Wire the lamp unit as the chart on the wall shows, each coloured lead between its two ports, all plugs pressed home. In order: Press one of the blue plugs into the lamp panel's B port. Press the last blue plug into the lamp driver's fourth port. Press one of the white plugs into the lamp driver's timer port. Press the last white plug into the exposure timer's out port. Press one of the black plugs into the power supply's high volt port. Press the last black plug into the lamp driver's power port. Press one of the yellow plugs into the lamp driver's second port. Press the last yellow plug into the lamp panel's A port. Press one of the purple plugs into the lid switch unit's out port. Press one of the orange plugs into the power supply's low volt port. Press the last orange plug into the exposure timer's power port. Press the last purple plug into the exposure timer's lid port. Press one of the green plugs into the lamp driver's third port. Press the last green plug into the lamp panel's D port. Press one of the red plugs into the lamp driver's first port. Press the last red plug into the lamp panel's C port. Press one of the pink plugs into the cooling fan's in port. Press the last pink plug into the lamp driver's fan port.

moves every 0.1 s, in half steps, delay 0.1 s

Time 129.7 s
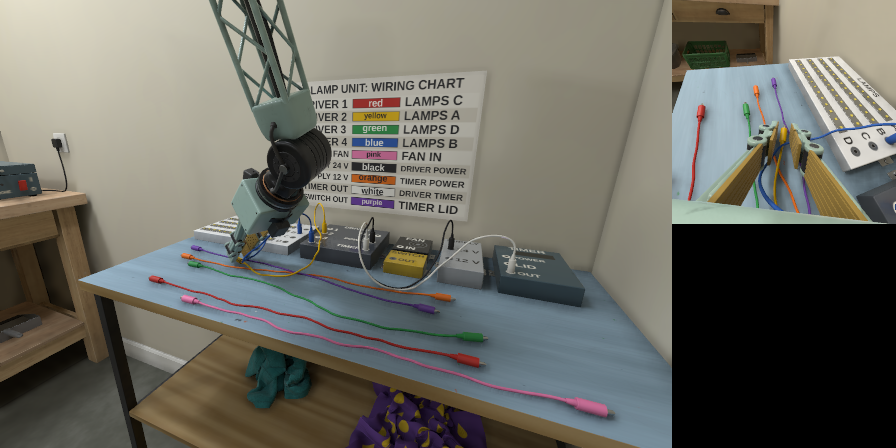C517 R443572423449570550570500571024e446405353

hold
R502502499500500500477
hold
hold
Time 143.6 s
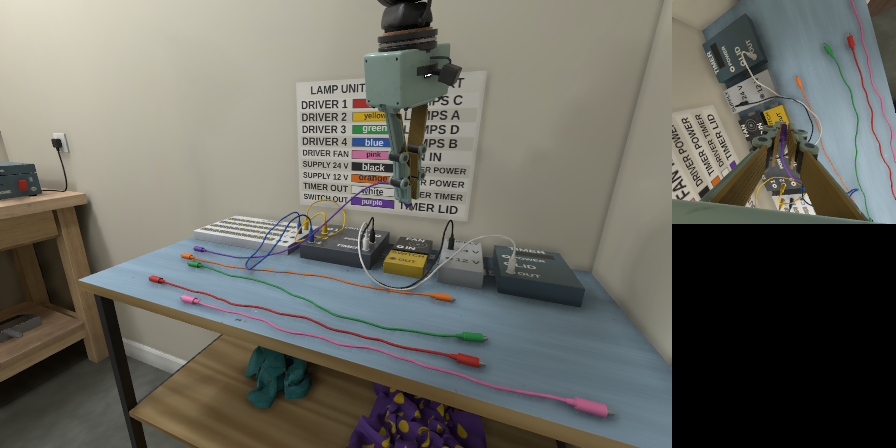C517 R536528400506595530419522445012e443387328

R504568549548516549500
R504592535543514546500
R504604522537510538500
R506606514529508529500
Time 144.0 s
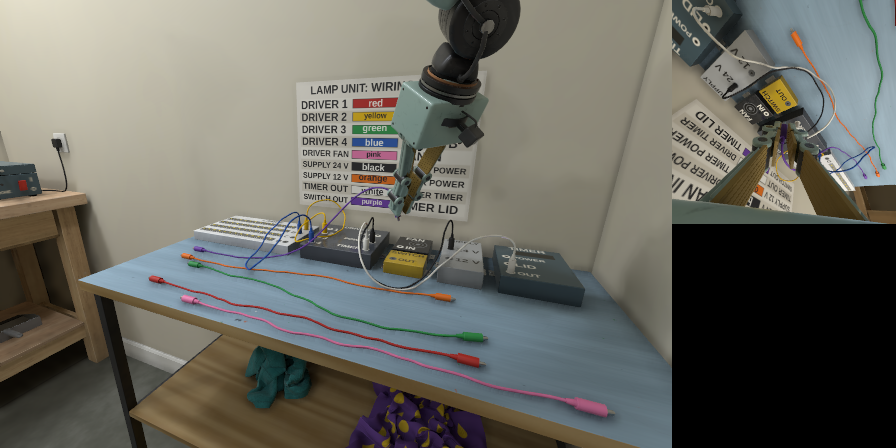C517 R536542409481582554409507458012e464409326

R504590509521506521500
R501566502512506510500
R500538500505504504500
R498516499
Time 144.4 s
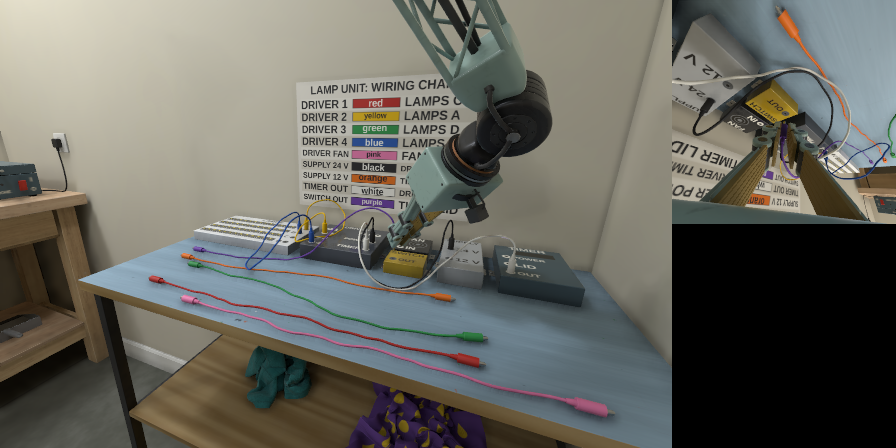C517 R536559411473572564408500462012e473424325

hold
hold
R500502500
hold
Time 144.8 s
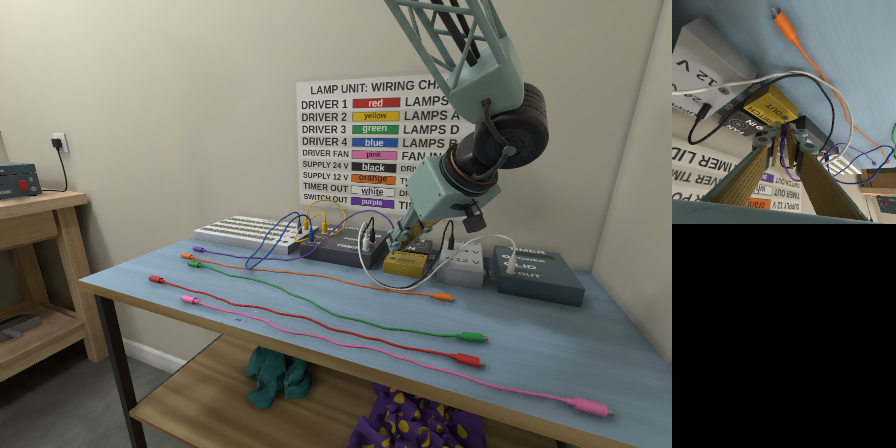C517 R536560411474572564407500462012e473424325

hold
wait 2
R500504500
R502508501
R502510501
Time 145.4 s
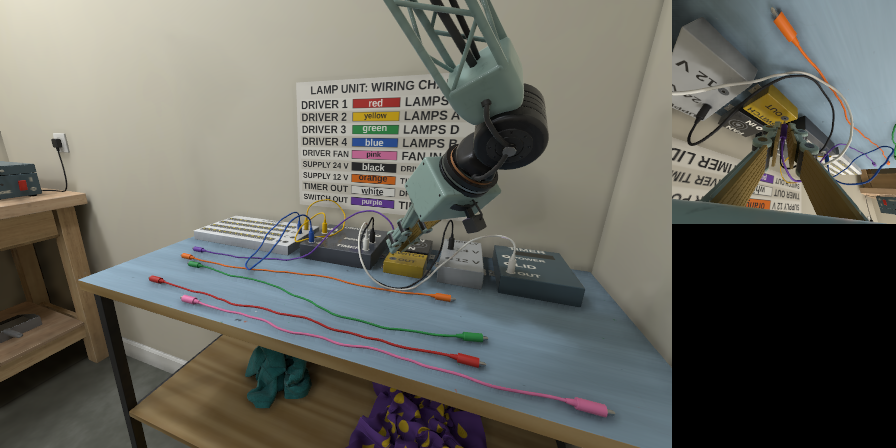C517 R536560411474572564407500462012e473425325

R500510500
R500512500
R500514500
R500514500
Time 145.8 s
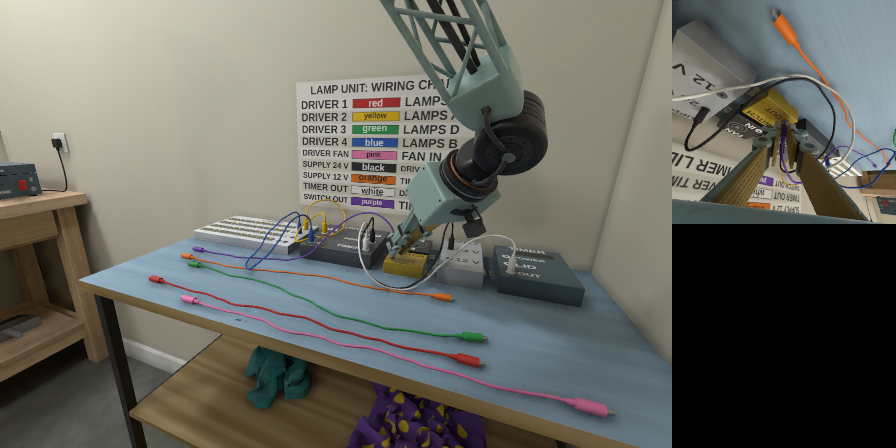C517 R536562411473572564408500462012e474426325

R500516500
R500518500
R500522500
R499524502
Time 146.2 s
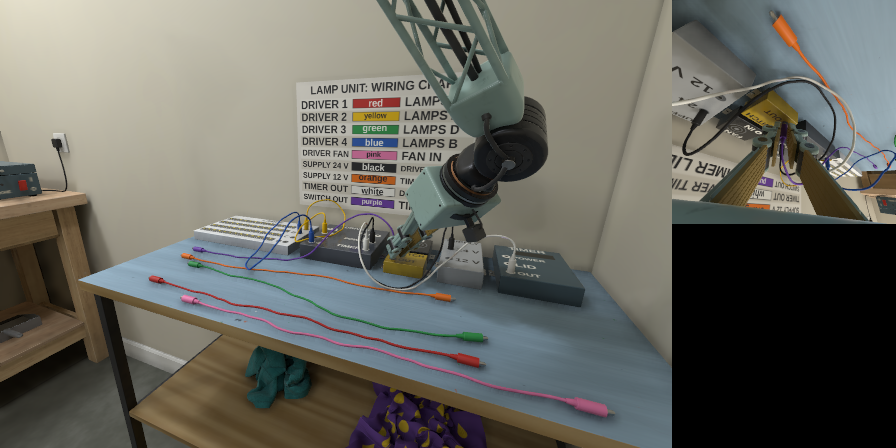C517 R537564411473571565408500462012e475428325

R499520502
R499522502
R500526500
R499526502
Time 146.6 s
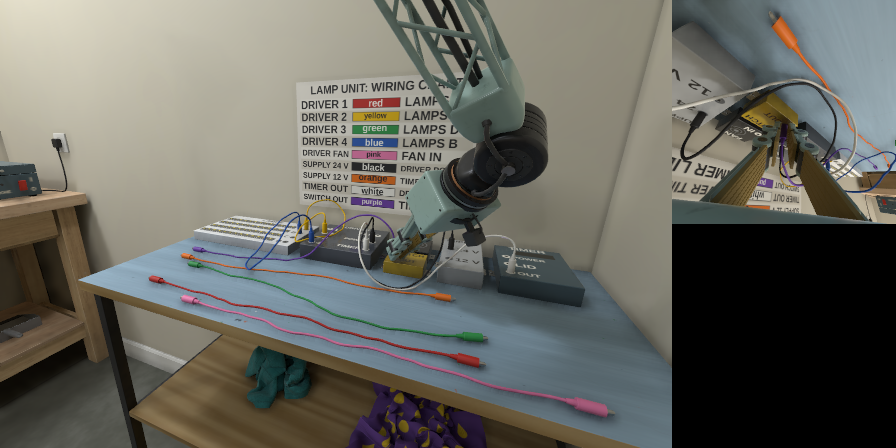C517 R537565411473571566408500462013e475429325

R502502501500500500500
R499502502498500499500
hold
hold
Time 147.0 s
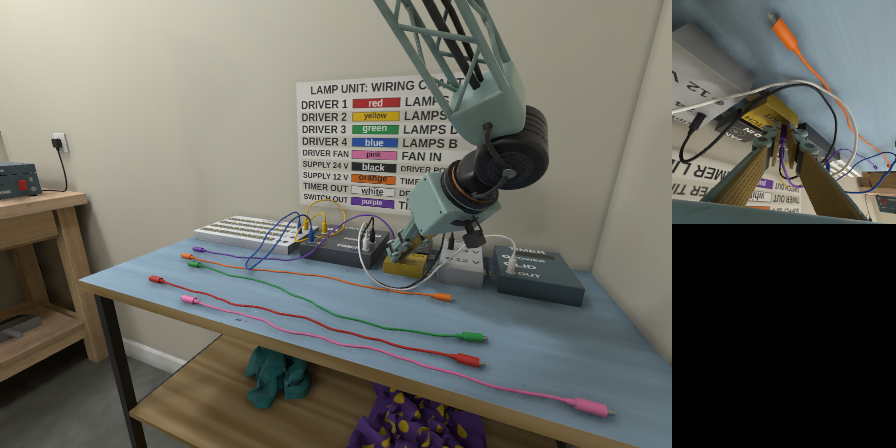C517 R537565411473571565408500462012e475428325

hold
hold
R500500500500500500500
hold
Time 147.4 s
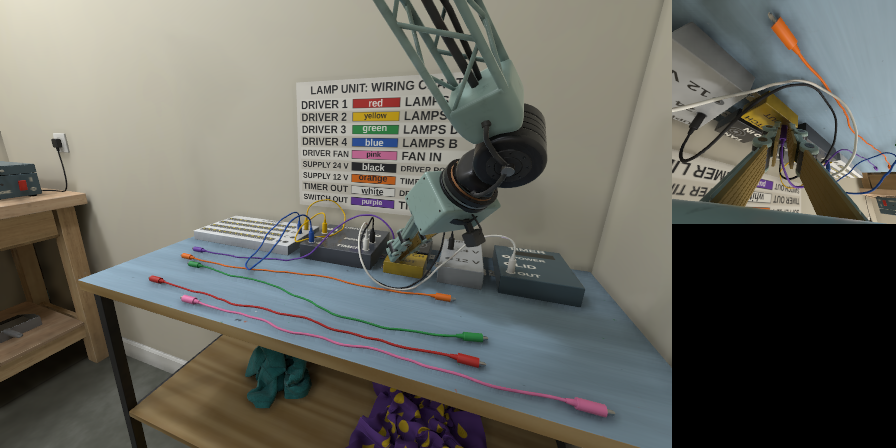C517 R537565411473571565408500462012e475428325

hold
hold
hold
R500500500500500500511
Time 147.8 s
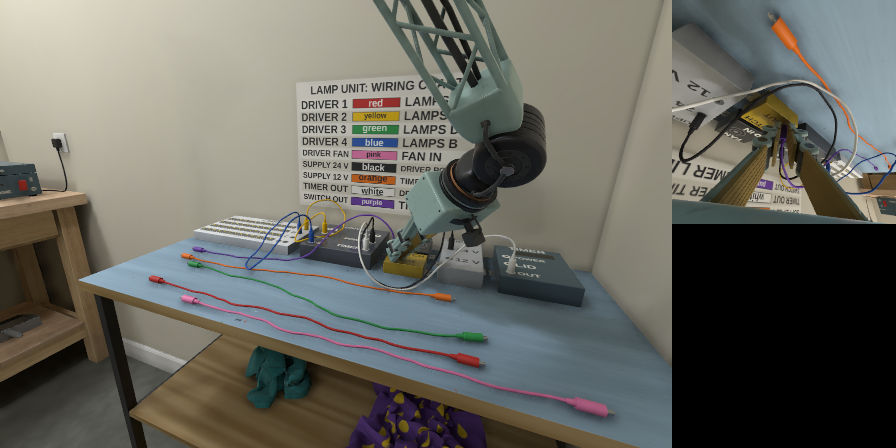C517 R537565411473571565408500462012e475428325

hold
hold
hold
hold
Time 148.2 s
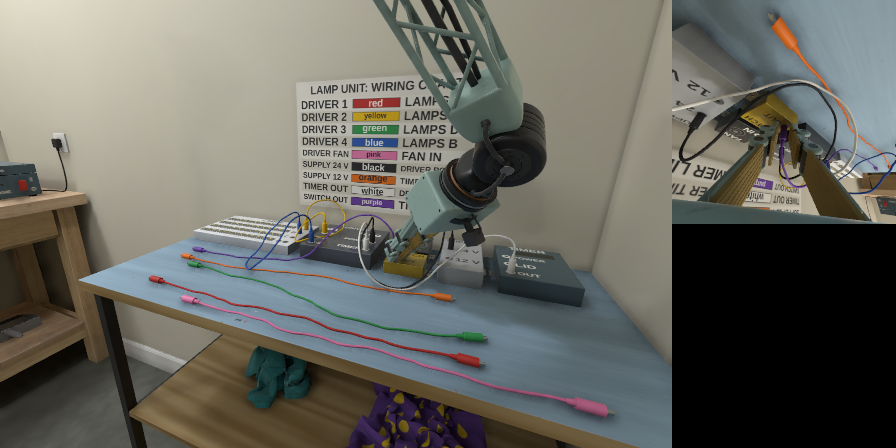C517 R536565411473571565408500462024e475428325

hold
R502496494
R507484483498500499500
R513462470497500497500
R517436457497498495500
